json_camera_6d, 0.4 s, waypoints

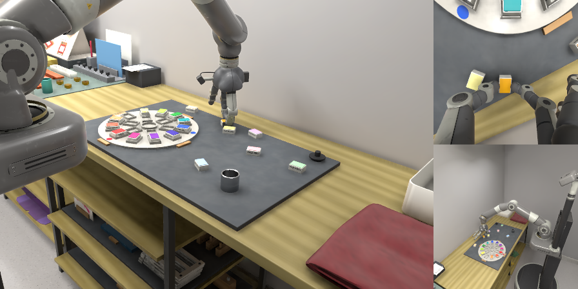R 35 -89 1296, -2 88 48, -21 -47 86, 22, tips 0 -25 175, 30 121 160, 0 20 177, -30 122 160. Base. Camera 492, 4 -91 -41
{"arm": {"position": [0.035, -0.089, 1.296], "rotation": [-0.978, 0.085, -0.190, -0.208, -0.468, 0.859], "gripper": 0.022, "thumb": [0.000, -0.025, 0.175], "index": [0.030, 0.121, 0.160], "middle": [0.000, 0.020, 0.177], "ring": [-0.030, 0.122, 0.160]}, "base": [0.000, 0.000, 0.000]}

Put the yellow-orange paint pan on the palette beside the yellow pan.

{"arm": {"position": [0.035, -0.095, 1.293], "rotation": [-0.978, 0.085, -0.190, -0.208, -0.468, 0.859], "gripper": 0.006, "thumb": [0.000, -0.016, 0.172], "index": [0.030, 0.109, 0.170], "middle": [0.000, 0.007, 0.173], "ring": [-0.030, 0.109, 0.169]}, "base": [0.000, 0.000, 0.000]}
